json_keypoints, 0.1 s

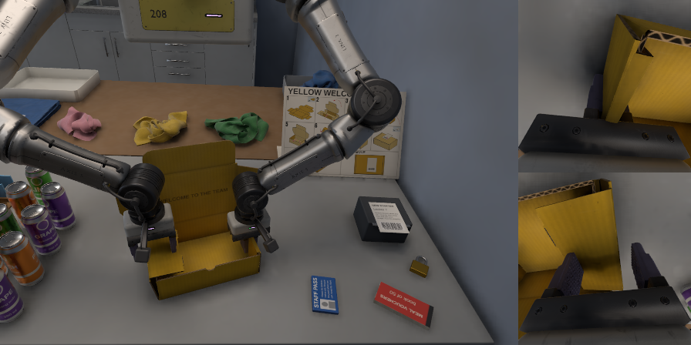R 396 -93 88, 0 0 -100, 21 -98 0, 68. L 349 126 24, 0 1 -100, 21 -98 -1, 9. Base. Camera 907 42 664, -80 14 -59, 14 99 6
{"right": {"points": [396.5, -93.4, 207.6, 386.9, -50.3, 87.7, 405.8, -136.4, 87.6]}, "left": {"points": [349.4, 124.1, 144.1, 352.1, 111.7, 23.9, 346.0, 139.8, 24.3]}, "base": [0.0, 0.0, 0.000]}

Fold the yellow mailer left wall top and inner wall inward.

{"right": {"points": [396.1, -94.7, 187.6, 386.3, -51.7, 67.7, 405.6, -137.7, 67.6]}, "left": {"points": [349.3, 122.9, 140.0, 350.1, 116.8, 19.8, 345.7, 136.3, 20.4]}, "base": [0.0, 0.1, 0.000]}
